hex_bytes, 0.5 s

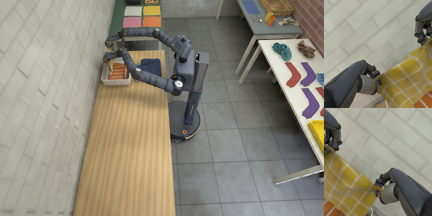R -537 1153 1447, -44 89 -11, -87 -45 -17, 3, tips 11 43 122, 22 60 126, 4 63 127, -13 54 122, -27 56 109. L -521 1152 1249, -45 89 4, 89 45 -3, 0, tips 18 -48 120, 22 -62 126, 3 -57 124, -12 -54 121, -27 -56 109. Base. Camera 1423, -1 85 53, 100 1 0

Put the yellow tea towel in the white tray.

7CD8A08ED7607B286DFFF8008008008008008008057F28018008008008008008007E170C91A897814866FFF800800800800800800800800800800800800800800800800800800
